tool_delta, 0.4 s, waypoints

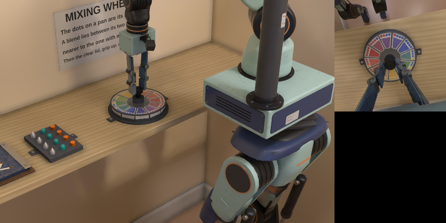R -88 775 1483, -2 100 2, -70 0 -71, 30. Base. Camera 861, 0 51 86, 100 -1 0

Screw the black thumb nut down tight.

R500500500500500499526 B500500500
